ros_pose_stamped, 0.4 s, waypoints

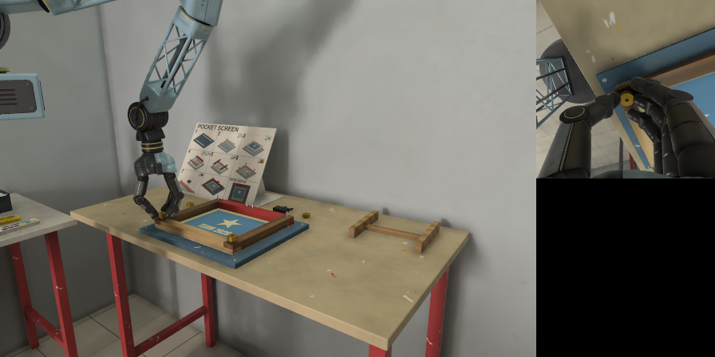R 431 152 69, 3 -1 -100, 100 -5 3, 20, tips 0 -20 176, 30 16 177, 0 23 178, -30 15 176. Camera 168 -948 433, 48 84 -25, 86 -50 -2
pose: {position: {x: 0.4311, y: 0.1520, z: 0.0685}, orientation: {x: 0.723, y: 0.690, z: 0.008, w: 0.012}}
gripper: {position: 0.0199}
thumb: {thumb_x: 0.0000, thumb_y: -0.0203, thumb_z: 0.1758}
index: {index_x: 0.0303, index_y: 0.0158, index_z: 0.1772}
middle: {middle_x: 0.0000, middle_y: 0.0229, middle_z: 0.1782}
ring: {ring_x: -0.0303, ring_y: 0.0146, ring_z: 0.1765}

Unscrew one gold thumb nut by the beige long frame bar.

pose: {position: {x: 0.4331, y: 0.1497, z: 0.0684}, orientation: {x: 0.387, y: 0.922, z: 0.009, w: 0.007}}
gripper: {position: 0.0051}
thumb: {thumb_x: 0.0000, thumb_y: -0.0135, thumb_z: 0.1734}
index: {index_x: 0.0303, index_y: 0.0158, index_z: 0.1773}
middle: {middle_x: 0.0000, middle_y: 0.0171, middle_z: 0.1764}
ring: {ring_x: -0.0303, ring_y: 0.0151, ring_z: 0.1773}
